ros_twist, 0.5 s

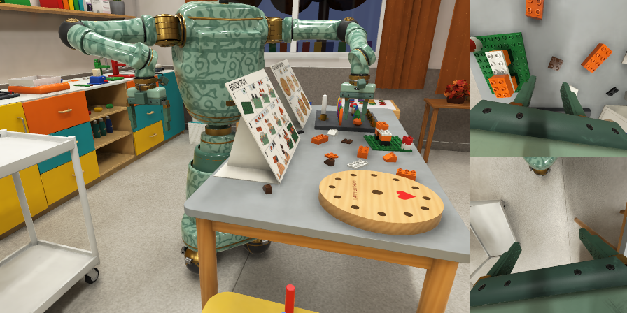R 334 -388 851, -1 0 -100, 68 74 0, 110. L 533 313 835, 0 1 -100, -82 -57 0, 47. Base. Camera 1338 -593 1110, -83 43 -35, 46 89 -1

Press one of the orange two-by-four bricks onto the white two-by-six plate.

right_twist: {linear: {x: 0.000, y: 0.000, z: 0.000}, angular: {x: 0.00, y: 0.00, z: 0.00}}
right_gripper: {position: 0.110}
left_twist: {linear: {x: -0.099, y: -0.163, z: -0.060}, angular: {x: 0.00, y: -0.01, z: -0.57}}
left_gripper: {position: 0.047}
cmd_vel: {linear: {x: 0.000, y: 0.000}, angular: {z: 0.000}}
